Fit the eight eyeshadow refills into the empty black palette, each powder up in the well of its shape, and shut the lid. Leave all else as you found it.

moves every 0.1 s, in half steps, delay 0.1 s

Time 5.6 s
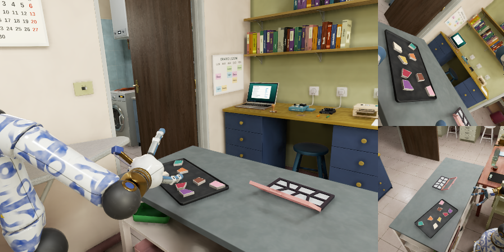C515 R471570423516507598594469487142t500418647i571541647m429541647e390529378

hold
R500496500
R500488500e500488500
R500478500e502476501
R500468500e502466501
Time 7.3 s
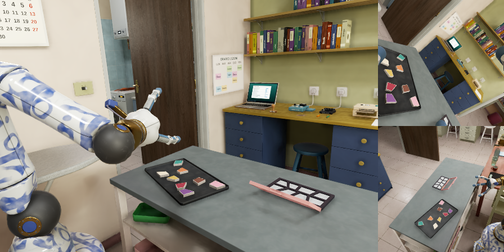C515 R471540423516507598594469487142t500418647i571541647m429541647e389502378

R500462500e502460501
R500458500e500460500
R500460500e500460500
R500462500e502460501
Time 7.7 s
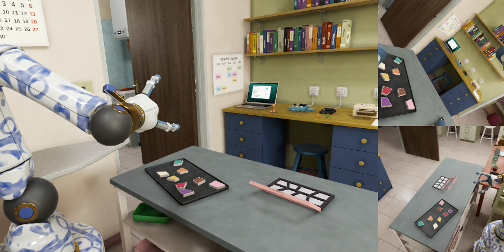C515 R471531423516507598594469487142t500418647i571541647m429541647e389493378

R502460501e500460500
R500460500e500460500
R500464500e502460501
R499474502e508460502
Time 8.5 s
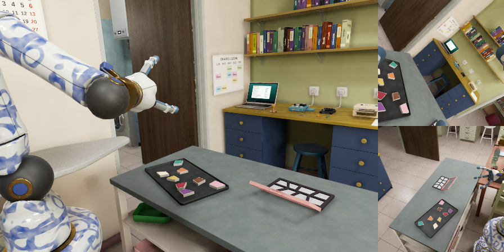C515 R471520423516507598594469487142t500418647i571541647m429541647e390479378

hold
E503504
E518524
E541555
E565588
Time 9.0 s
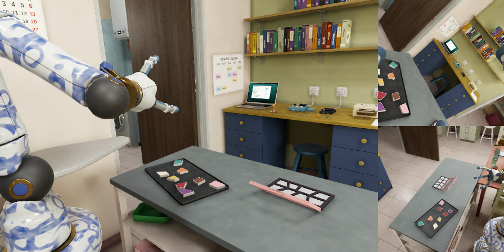C515 R471520423516507598594469487142t500418647i571541647m429541647e390479378

E582611
E587616
E578604
E555574
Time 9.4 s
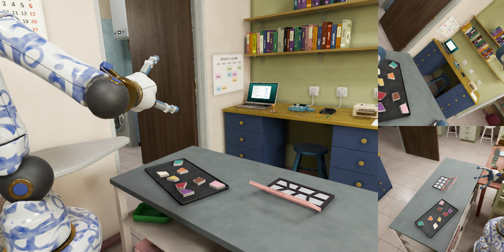C515 R471520423516507598594469487142t500418647i571541647m429541647e390479378

hold
hold
hold
hold
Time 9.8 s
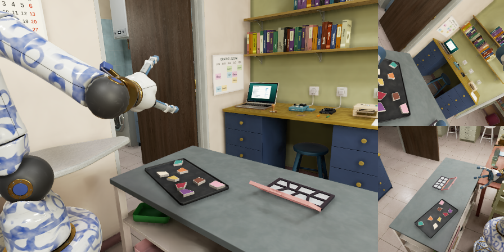C515 R471520423516507598594469487142t500418647i571541647m429541647e390479378

hold
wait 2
B502498498
B509491491
B519481481
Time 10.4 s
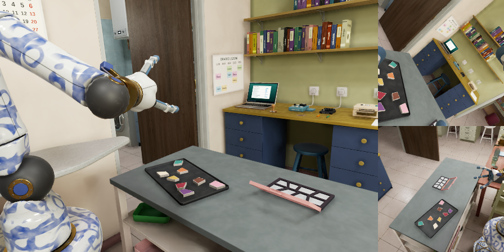C515 R472519423517507598594469486142t500418647i571541647m429541647e390479378

B528472471
B534465464
B538459460
B541456457
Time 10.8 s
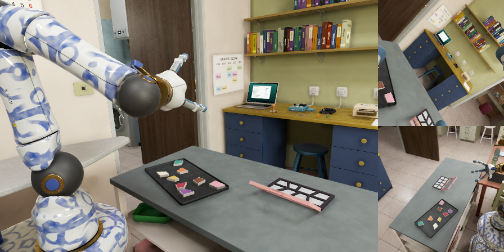C515 R494520420526507596592469478142t500418647i571541647m429541647e406479383

B541457457
B539459459
B534464463
B528471470
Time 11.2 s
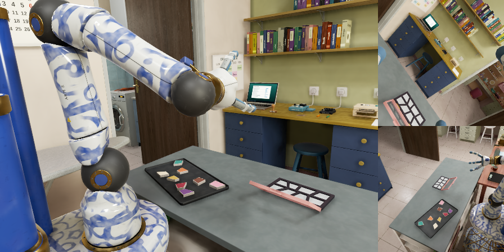C515 R525520413538507592589469466142t500418647i571541647m429541647e432479387

B520479479
B511489489
hold
hold
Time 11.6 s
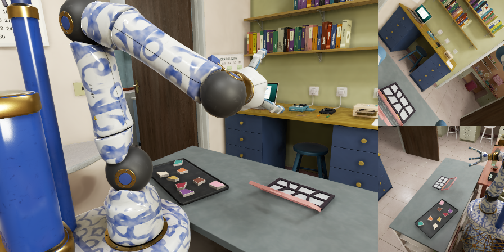C515 R537520408543507590587469461142t500418647i571541647m429541647e446479388

hold
hold
hold
hold
hold
